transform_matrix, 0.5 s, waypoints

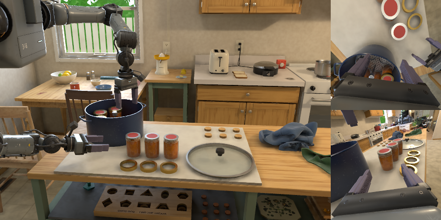R 292 64 102, 89 40 -20, 41 -91 0, 84. L 387 204 233, 0 0 -100, -69 -72 0, 85. Base. Camera 536 -1072 665, 2 94 -34, 100 -2 0
right matrix: 0.183 0.411 0.893 0.292 0.084 -0.912 0.402 0.064 0.980 0.002 -0.201 0.102; gripper: 0.084
left matrix: 0.720 -0.694 -0.004 0.387 -0.694 -0.720 0.004 0.204 -0.006 0.000 -1.000 0.233; gripper: 0.085
base: 0.000 0.000 0.000

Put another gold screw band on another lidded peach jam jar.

right matrix: 0.193 0.403 0.895 0.290 0.084 -0.915 0.395 0.065 0.978 -0.001 -0.210 0.099
left matrix: 0.990 -0.144 0.001 0.400 -0.144 -0.990 0.005 0.073 0.001 -0.005 -1.000 0.190
